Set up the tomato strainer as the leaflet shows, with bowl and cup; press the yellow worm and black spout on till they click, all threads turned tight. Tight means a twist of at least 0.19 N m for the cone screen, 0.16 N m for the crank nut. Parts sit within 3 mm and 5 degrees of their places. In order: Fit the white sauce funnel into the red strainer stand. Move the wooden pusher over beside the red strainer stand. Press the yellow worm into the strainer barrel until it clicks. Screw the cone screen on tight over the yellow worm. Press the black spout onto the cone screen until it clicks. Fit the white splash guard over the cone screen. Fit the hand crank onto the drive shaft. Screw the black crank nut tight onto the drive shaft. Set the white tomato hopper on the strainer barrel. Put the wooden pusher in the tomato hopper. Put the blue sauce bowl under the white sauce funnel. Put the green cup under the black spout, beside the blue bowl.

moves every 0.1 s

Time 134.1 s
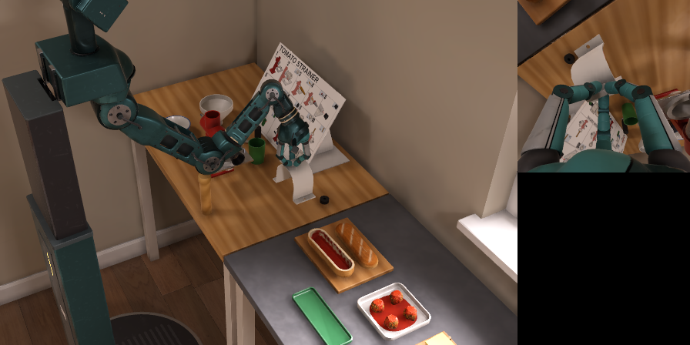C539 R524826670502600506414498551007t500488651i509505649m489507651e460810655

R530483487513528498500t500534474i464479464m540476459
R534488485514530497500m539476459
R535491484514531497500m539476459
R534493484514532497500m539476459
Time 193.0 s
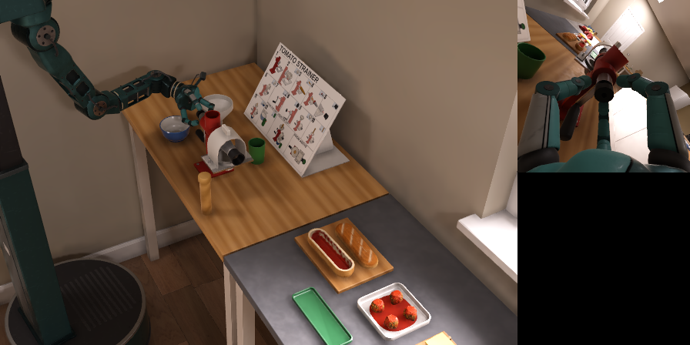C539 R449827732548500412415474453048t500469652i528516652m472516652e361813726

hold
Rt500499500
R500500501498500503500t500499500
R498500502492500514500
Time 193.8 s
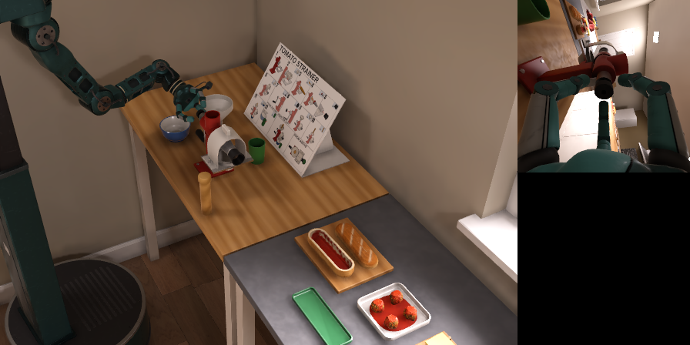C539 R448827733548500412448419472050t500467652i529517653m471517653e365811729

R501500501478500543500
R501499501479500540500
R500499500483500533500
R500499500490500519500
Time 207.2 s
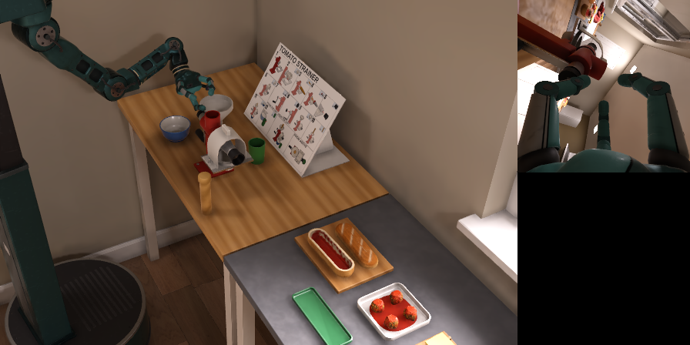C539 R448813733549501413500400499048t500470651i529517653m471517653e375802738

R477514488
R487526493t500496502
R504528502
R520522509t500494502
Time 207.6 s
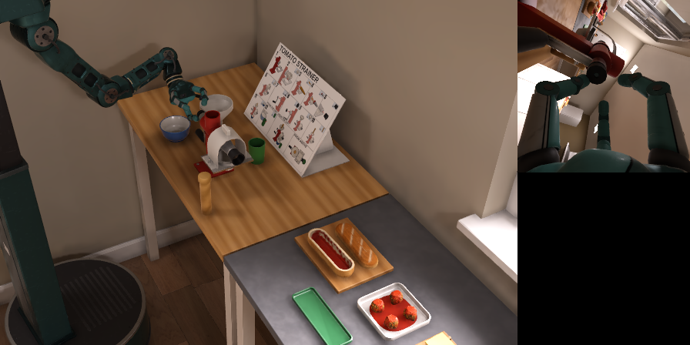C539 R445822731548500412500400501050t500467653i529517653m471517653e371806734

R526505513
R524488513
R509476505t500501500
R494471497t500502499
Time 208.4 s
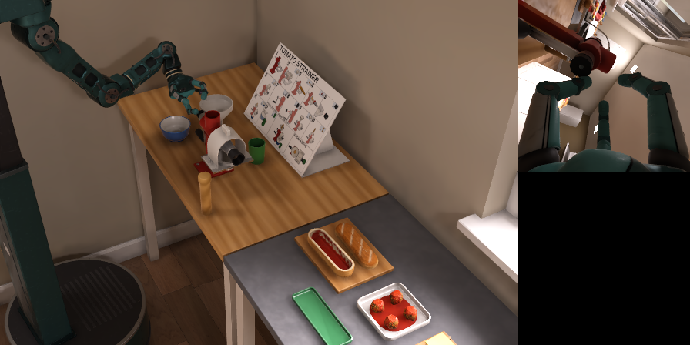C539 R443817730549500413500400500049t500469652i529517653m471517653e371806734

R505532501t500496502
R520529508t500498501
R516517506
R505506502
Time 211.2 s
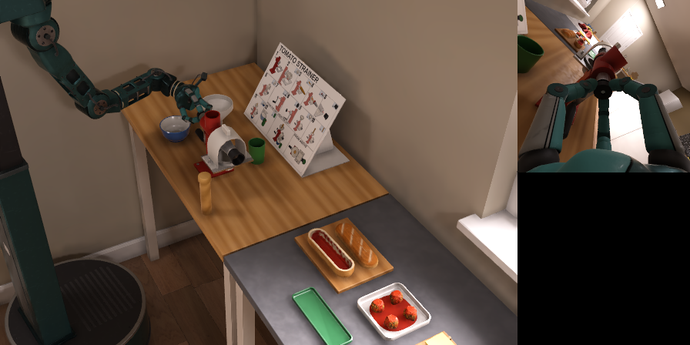C539 R448826732548500412416470454022t500480652i515509651m483510652e362813727

R501502500
Ri477487485
hold
Rt500523488i476486485m527484482
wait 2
Rt500512495i487493493m515491492
Rt500499500i499500500m501500500
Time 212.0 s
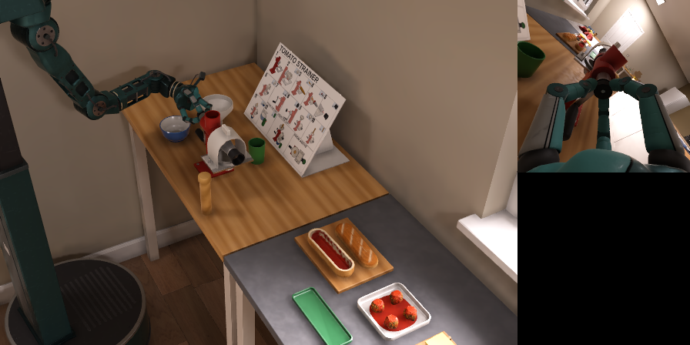C539 R448827732549500413416473453023t500480652i516509651m482510652e361813726

Ri501500500m499500500
Rt500498500i501500500m499501500
Rt500498500i501500499m499500499
R500501499500501500500t500497500i501501499m499501499
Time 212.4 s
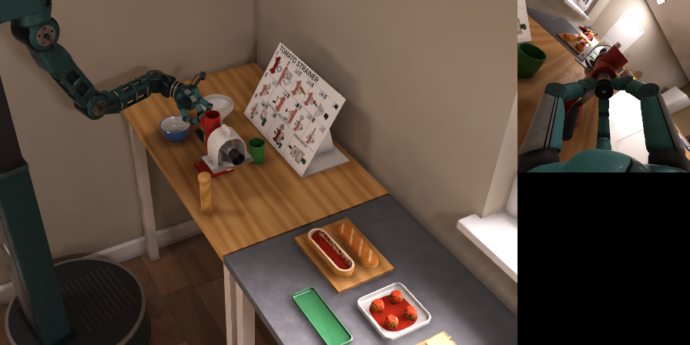C539 R449827732549500413416474453028t500478652i519511652m480512653e361813726

Rt500492500i508504500m493504499
Rt500492500i510506500m493504500
Ri508505501
Rt500497500i503502501
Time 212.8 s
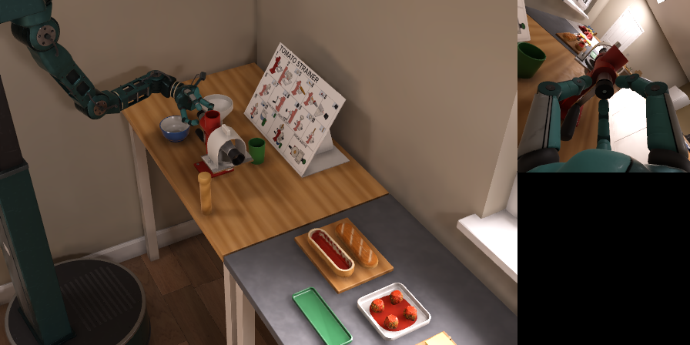C539 R449827732548500412415474453045t500470652i527515652m474515652e362813726

hold
hold
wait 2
R497500506
R493500513
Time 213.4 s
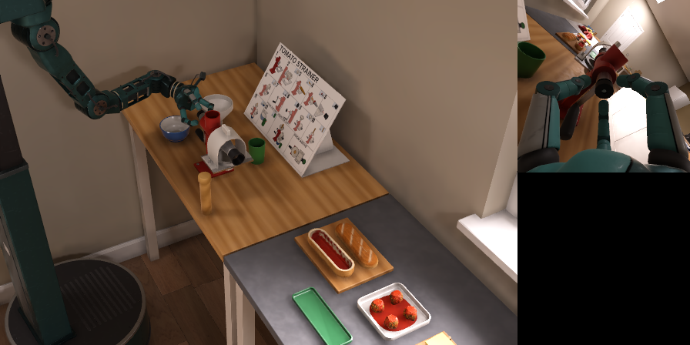C539 R448827733548500412415474454046t500469652i527516653m473516652e362813727

R492499516
R493499514
R496500508
R498500503
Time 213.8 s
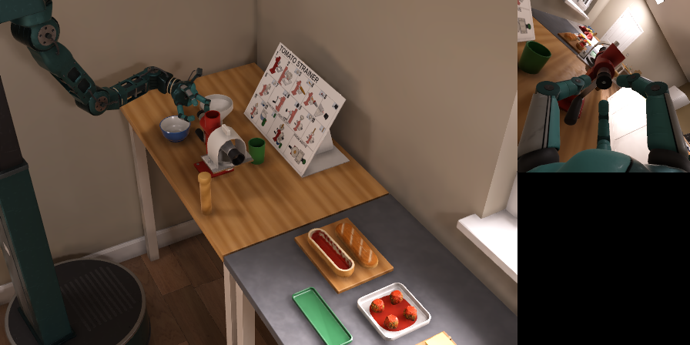C539 R445827739548500412415474453046t500469652i527516653m473516652e361812730

hold
hold
hold
R504501509507500505500t500497500i503502500m497501500
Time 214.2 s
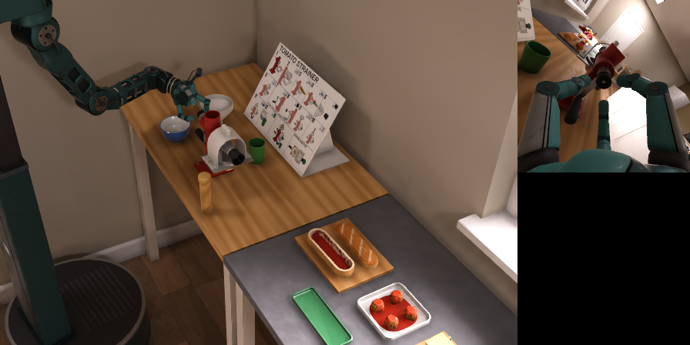C539 R445827739548500412415474454046t500469652i527516653m473516652e361812730

R509502519515500510500t500491500i508504500m493504500
R513503527522499515500t500486500i512507500m488507500
R515504531526498518500t500483500i515509500m485509500
R515504532529498520500t500482500i516509500m484509500
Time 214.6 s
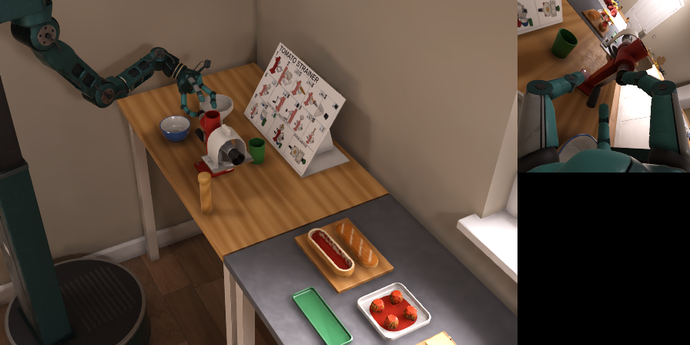C539 R450829750545535418422471444071t500455652i538522653m462522652e367807736

R515504531530497520500t500482500i516510500m483510500
R514503530530496520500t500482500i516510500m483510500
R513504529530495520500t500482500i517510500m483510500
R512505528530495519500t500482500i516510500m484509500
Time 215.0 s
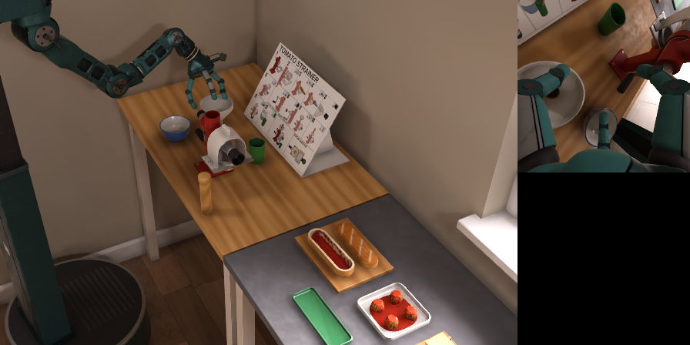C539 R455832764531578446434477429117t500433653i557533653m442533653e379799739

R511506527530494519500i513508499m487507500
R508507524530494518500t500492499
R506509521528495517500t500497500
R503509515522496513500t500498500
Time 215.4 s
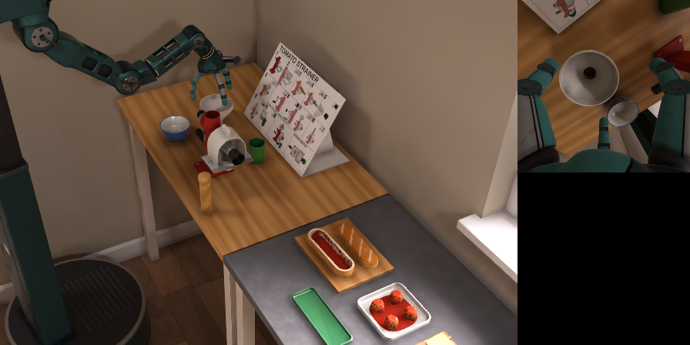C539 R458835776508599486445493417145t500420652i570540652m429541653e390794735

R501507510515497509500
R500504505508499504500
hold
hold
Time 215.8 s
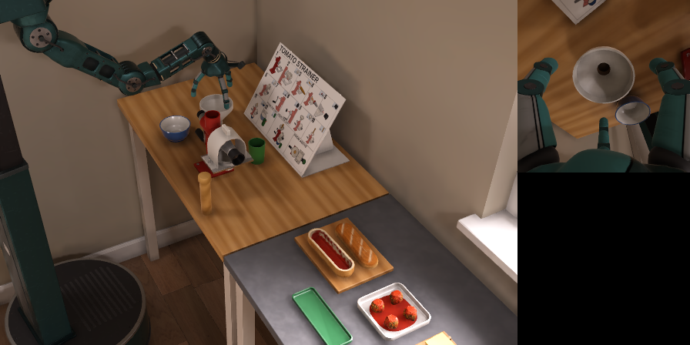C539 R458837779500600500447500415146t500419653i570541652m429541653e393793732

hold
R500501500
hold
hold
hold
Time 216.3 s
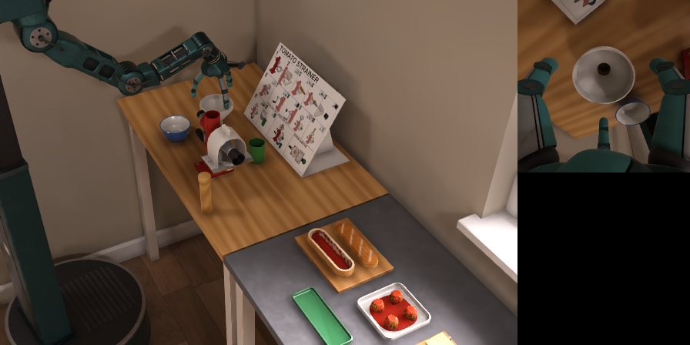C539 R458838779500600500447500415146t500419653i570541652m429541653e392793732

R499509500500500501500
R498518500
R499520500
R500517500
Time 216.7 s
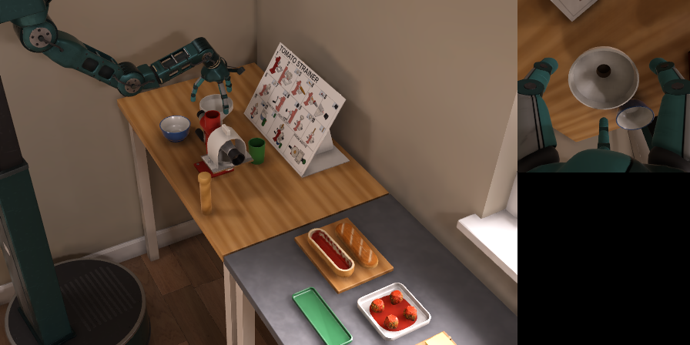C539 R458844779499600500447500415146t500419653i570541652m429541653e392794732

R500514500
R499511500
R499506500
R500502500
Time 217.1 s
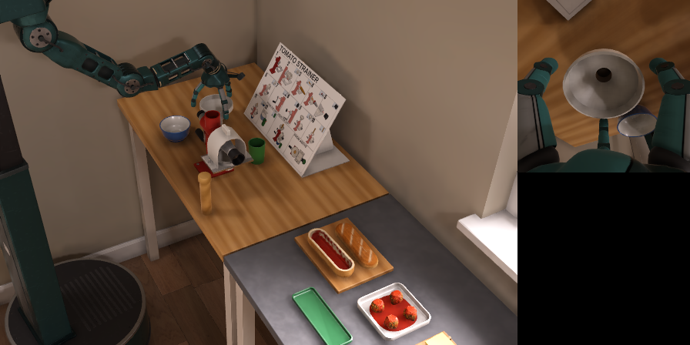C539 R458848779499600500447500415146t500419653i570541652m429541653e391794731

hold
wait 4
Rt500506500i495497500m504498500
Rt500512500i490494500m509495500
Rt500512500i489494500m510494500
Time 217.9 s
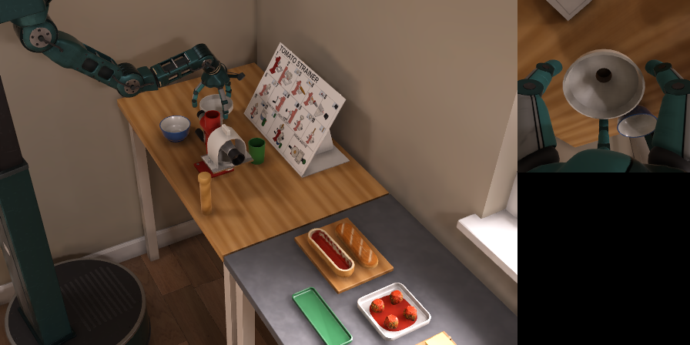C539 R458848779500600500447500415131t500427653i563536653m435537653e391794731

Rt500508500i490494500m509495500
Rt500505500i496498500m509495500
Rt500504500i496497500m503498500
Rt500505500i497498500m499501500
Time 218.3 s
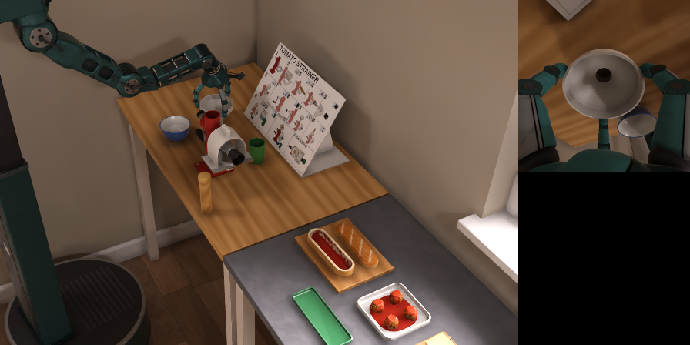C539 R458848779500600500447500415117t500433653i557533652m442533653e391794731

Rt500498501i493496501m505497501
Rt500503502i486492501m514492501
Rt500509501i481489500m521488500
Rt500511501i483490500m518489500
hold
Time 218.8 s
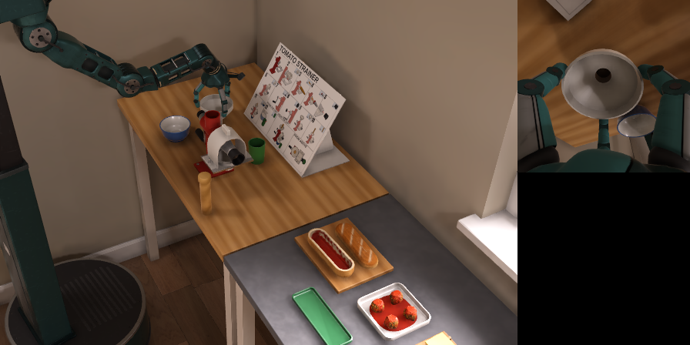C539 R458848779500600500447500415113t500433654i555532653m444532653e391794731

R500494500
R500482500m517489500
R502471501500500499500m517489500
R503466502501500498500
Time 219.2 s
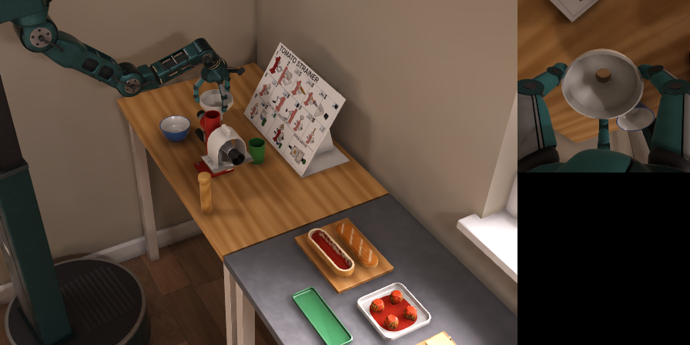C539 R458841779500600500447500415114t500433654i555532653m444532653e392794732

R508459505503499495500
R515450508505499490500i484490500m517489500
R519443510507500487500i484490500m517488500
R519439510508500485500i484490500m517488500
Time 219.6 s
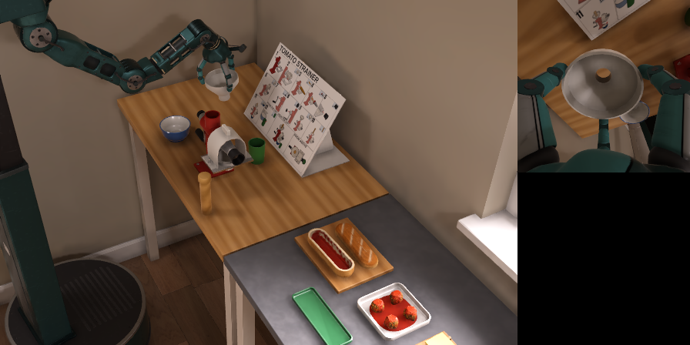C539 R464820783513599508449514415114t500433654i555532653m444532653e394791733

R519439510509500485500i484490500m517488500
R517441509508500485500i484490500m516488500
R514450508507501487500i484490500m516488500
R510464506505501491500i484489500m516488500
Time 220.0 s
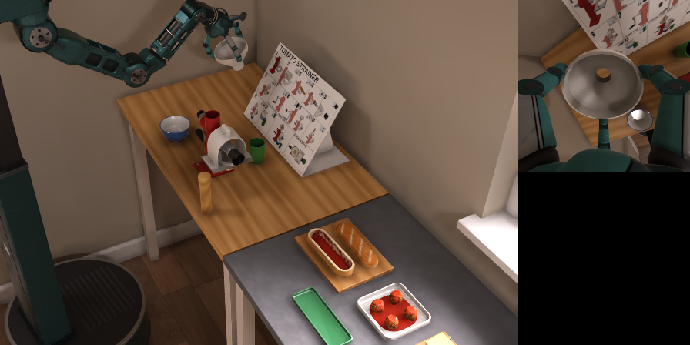C539 R472795787534592520454535418114t500433654i555532653m444532653e397787735

R506479503503500494500i484489500m516487500
R503491501i484489500m516487500
Ri484489500m516487500
R500500500i484489500m516487500
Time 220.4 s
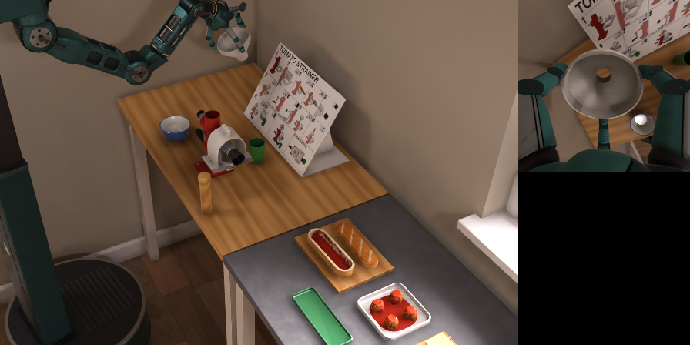C539 R474789788539589522456540420113t500433654i555531653m444532653e398785735

Ri484489500m516487500
Ri484489500m516487500
Ri484489500m516486500
Ri484489500m516486500
Ri484489500m515486500
Ri484489500m515486500
Ri484489500m515486500
Ri485488500m515485500 B497500496
Ri485488500m515485500 B488500483
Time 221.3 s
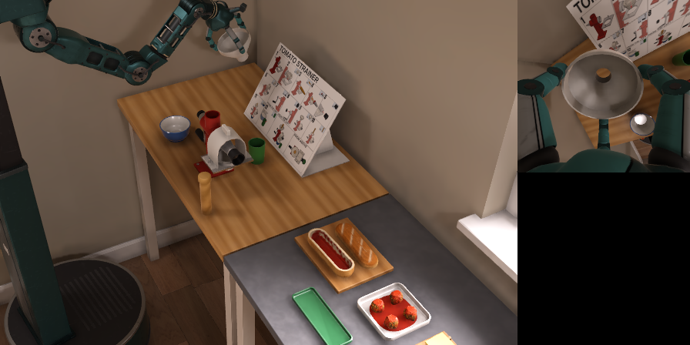C539 R474790787539589522455539420113t500433654i555531653m444532653e398785735

Ri485488500m515485500 B475501465
R498497495i485488500m515485500 B463502449
Ri485488500m515485500 B456502440
Ri485488500m515485500 B454503437
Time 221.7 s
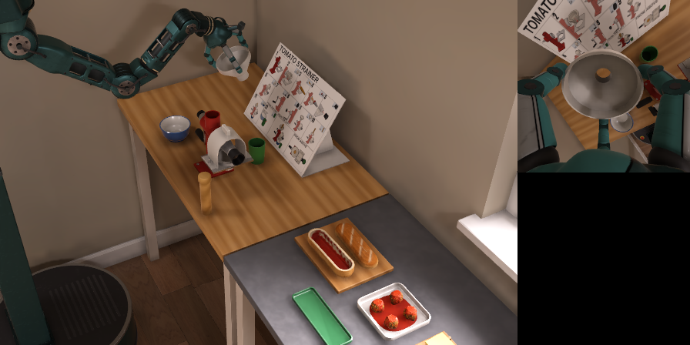C539 R474789752542589516443539428113t500433654i555532653m444532653e392785716

R498498499i485488500m515485500 B456503438
Ri485489500m515485500 B461502447
Ri485489500m515485500 B471501462
R502502504i486489500m515485500 B484501479
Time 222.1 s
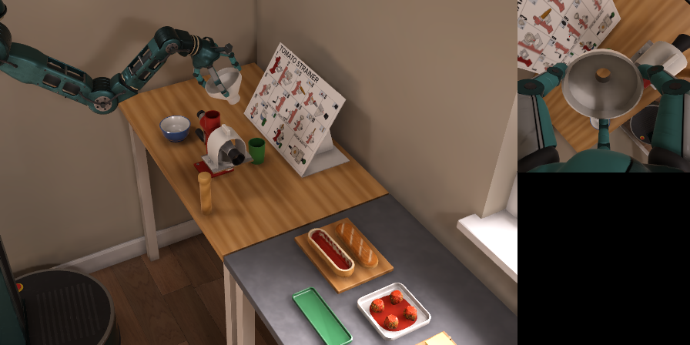C539 R468789720544589509433540437113t500433654i555532653m444532653e381785694

R502502504i486489500m515484500
Ri486489500m515484500
Ri486489500m515484500
Ri486489500m515484500
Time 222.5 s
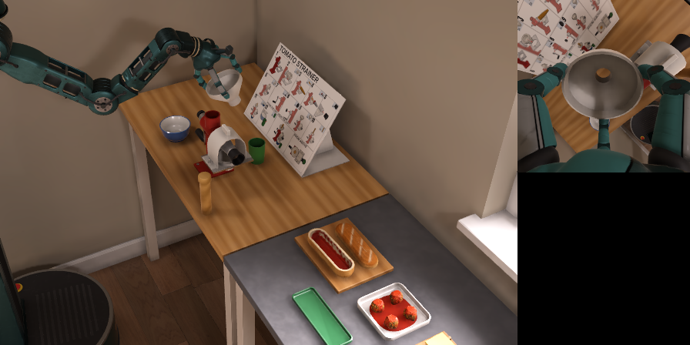C539 R469790721544589509433539437113t500433654i555532653m444532653e380785694

Ri486489500m515484500
Ri486489500m515484500
Ri486489500m515484500
Rt499511500i487489500m515484500
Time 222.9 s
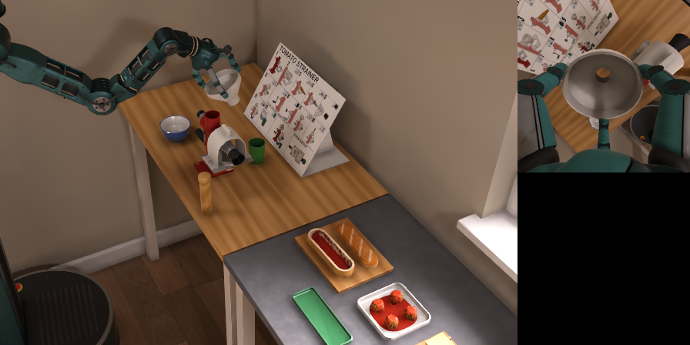C539 R468789720544589509433540437113t500433654i555532653m444532653e380785694

Ri487489500m515484500
Ri487489500m515484500
R498497497499499503500t499511501i487489500m515484500
R495491492498498511500t499511501i487489500m515484500
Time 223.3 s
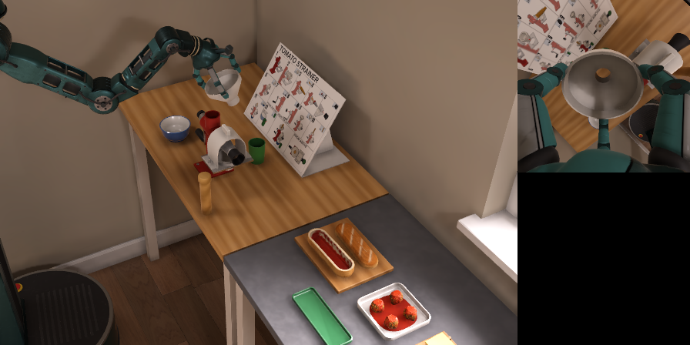C539 R468789719540591508432536436113t500434653i555532653m444532653e381784693

R491489487497497519500t499511501i487489500m515483500
R487492482495497525500t499511501i487489500m515483500
R485498482495497525500t499511501i487489500m515483500
R488504487497497518500t499511501i487489500m514483500
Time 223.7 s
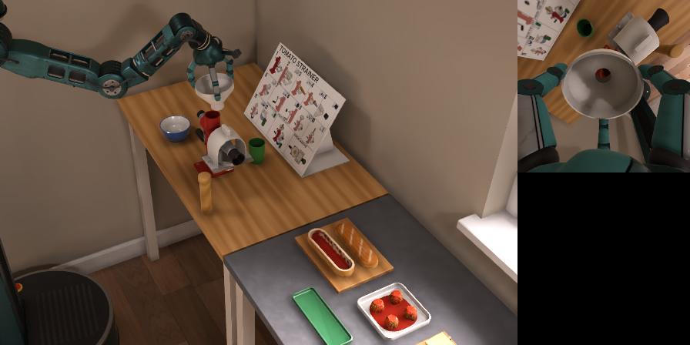C539 R461787712507600503428507431113t500434653i555532653m444532653e390769691

R492508493498498510500t499511501i487489500m514483500
Rt499511501i487489500m514483500
Rt499511501i488489500m514483500
Rt499511501i488489500m514483500
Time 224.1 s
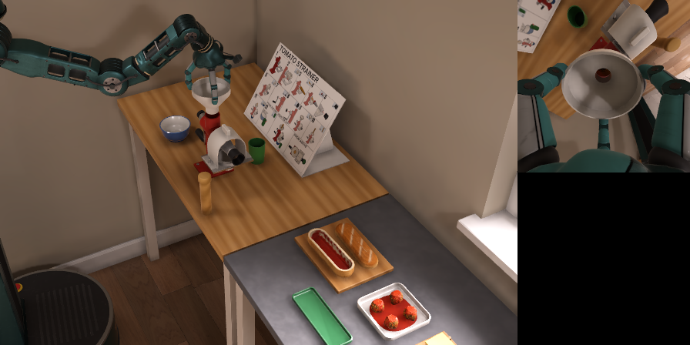C539 R460789711501600501428502430113t500433653i555532653m444532653e391766690

R500500500t499511501i488489500m514483500
Rt499511501i488489500m514483500
Rt499511501i488489500m514483500
Rt499511501i488489500m514483500
Rt499511501i488489500m514483500
Rt499511501i488489500m514483500
Rt499511501i488489500m514483500
Rt499511500i488489500m514483500
Rt499511500i488489500m514483500
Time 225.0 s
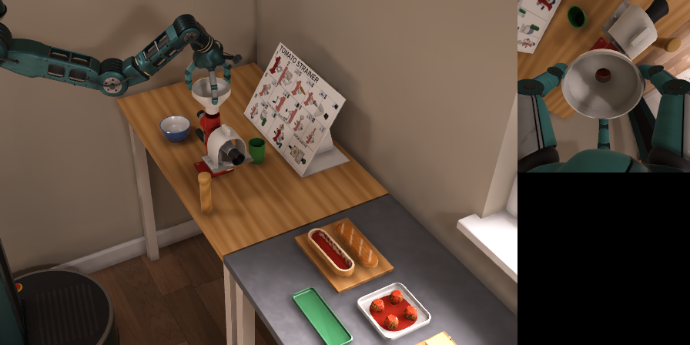C539 R460789711502600501428502431113t500434654i555532653m444532653e391767690

R498501500501500498500t499511500i488489500m514483500
R495504499502500492500t499511501i488488500m514483500
R494506498502500489500t499511501i488488500m515483500
R496507499t499511501i488488500m515483500
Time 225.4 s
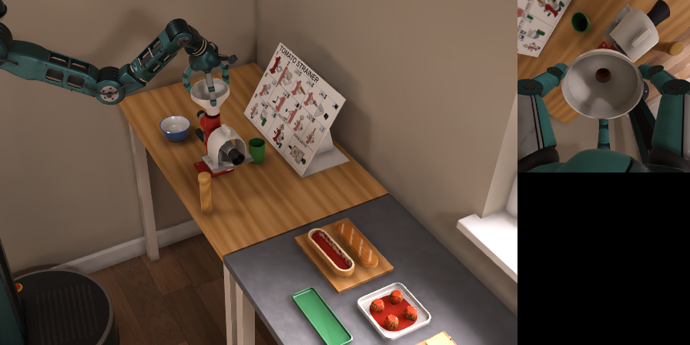C539 R459790710511599503429511431113t500434653i555532653m444532653e387775689

R498506500t499512501i489488500m514483500
R500505500t499512501i489488500m514483500
R499504500t499512501i489488500m515483500
R496503500t499511501i489488500m515483500
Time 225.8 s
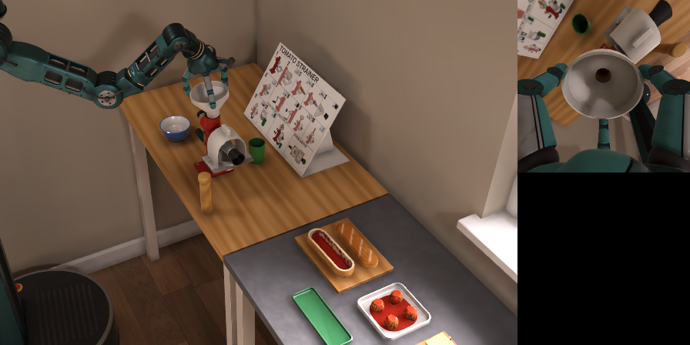C539 R458793710512599504429511431113t500434653i555532653m444532653e386777689

R498502500499500503500t499511501i489488500m515483500
R506502501498500509500t499512501i489488500m515483500
R509502502498500511500t499512501i489488500m514483500
R506503501499500507500t499512501i489488500m514483500
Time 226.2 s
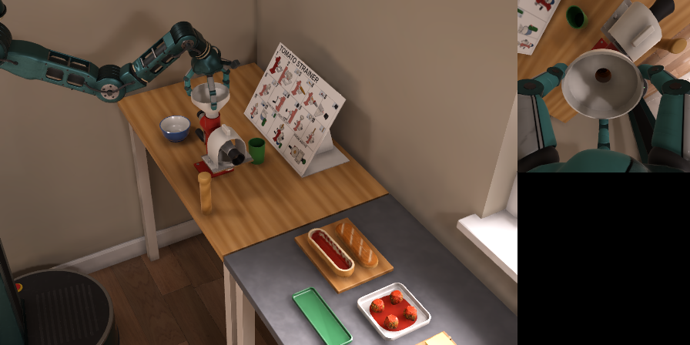C539 R459794711502600501428503430113t500434653i555532653m444532653e389771690

R502503500t499512501i489488500m514483500
Rt499512501i489488500m515483500
Rt499512501i489488500m515483500
Rt499512501i489488501m515483500
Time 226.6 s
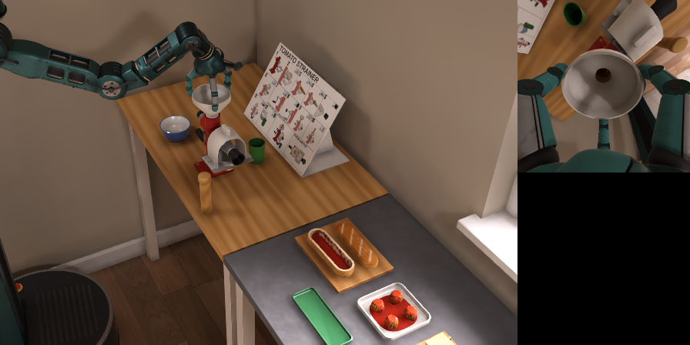C539 R460795711500600501428501430113t500434653i555532653m444532653e390769690

Rt499512501i489488501m515483500
Rt499512501i489488500m515483500
Rt499512501i489488500m515483500
Rt499512501i489488500m515483500
Rt499512501i489488500m515483500
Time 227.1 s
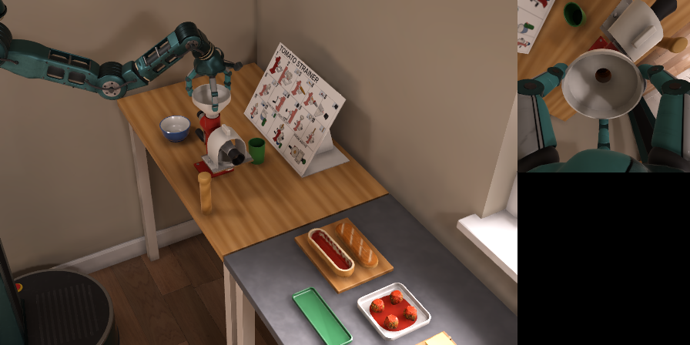C539 R460795711500600501428501430113t500434654i555532653m444532653e390769690

Rt499512500i489488500m515483500
Rt499512500i489488500m515483500
R500502500t499512500i489488500m515483500
R500506500t499512501i489487500m515483500
R500509500t499512501i489487500m515483500
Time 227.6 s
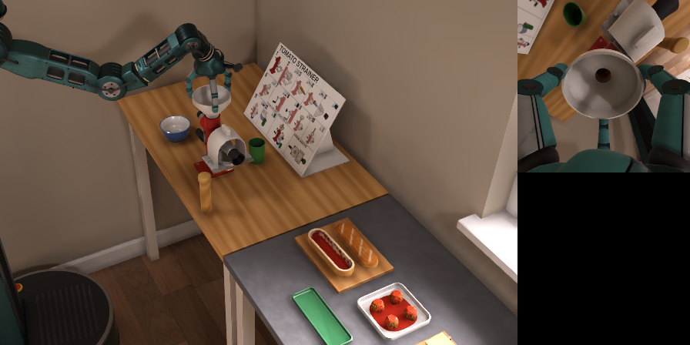C539 R460796711500600501428501431113t500434653i555532653m444532653e390770690

R500509500t499512501i489487500m515483500
R499507500t499512501i490487500m515484500
R500504500t499512501i490487500m515484500
R500501500t499512501i490487500m515484500
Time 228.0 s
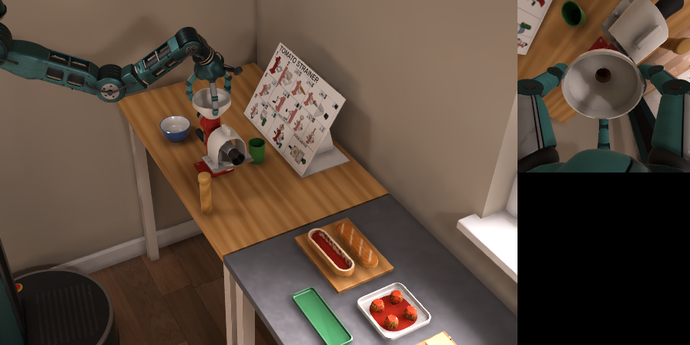C539 R460799711501600501428501430113t500434653i555532653m444532653e389772690

Rt499512501i490487500m515484500
Rt499512501i490487500m515484500
Rt499512501i490487500m515484500
Rt499512501i490487500m515484500
Rt499512501i490487500m515484500
Rt499512501i490487500m515484500
Rt499512501i490487500m515484500
Rt499512501i490487500m515484500
Rt499507501i495493501m508491501
Rt500501500i499499500m501499500
Rt500499500i501500500m499500500
Rt500498500i501501500m499501500
Rt500498500i502501500m499501500
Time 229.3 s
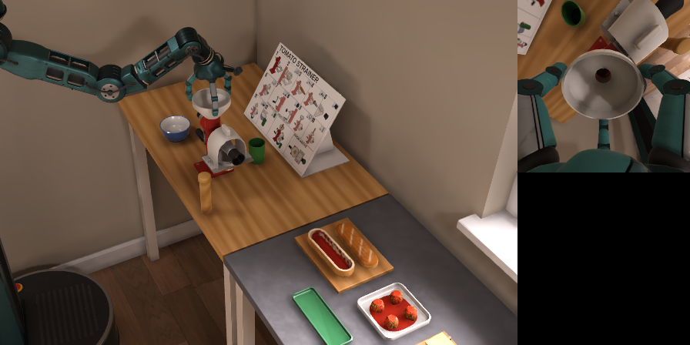C539 R460799711500600501428501430118t500431653i557533653m442534653e389772690

Rt500498500i502501500m498501500
Rt500493500i508504500m493504500
Rt500493499i509505500m492505500
Rm494503500
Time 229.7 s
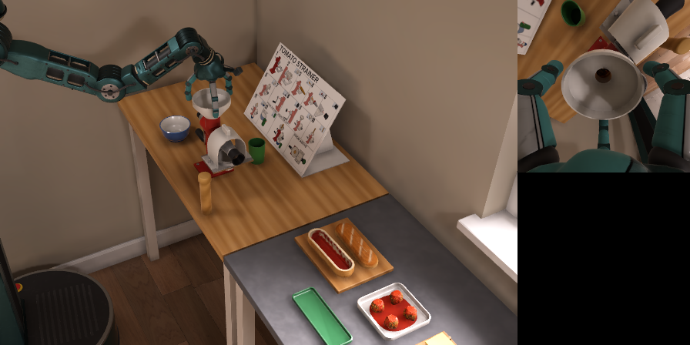C539 R460799711500600501428501430133t500425653i564537653m435538653e389772690

hold
hold
hold
R500496500
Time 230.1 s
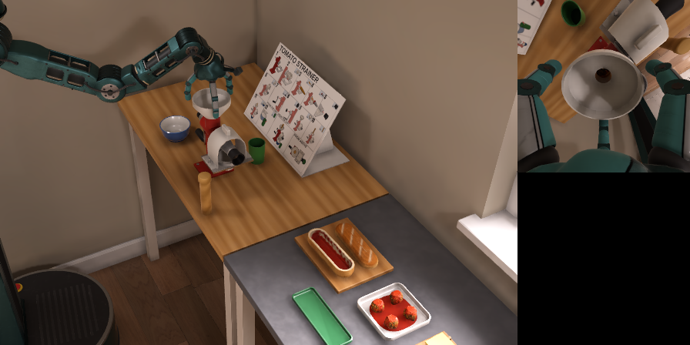C539 R460799711500600501428501430136t500424652i566538653m434538653e389772690

R500488500
R500481500
R500480500
R500485500
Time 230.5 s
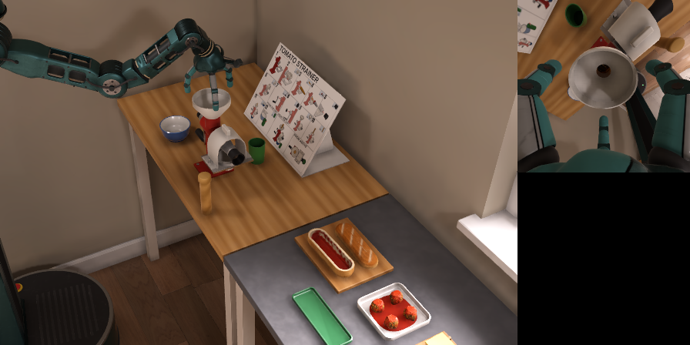C539 R460791711501600501428501430136t500424652i566538653m434538653e390768690

R499492500
R500498500
hold
hold
hold
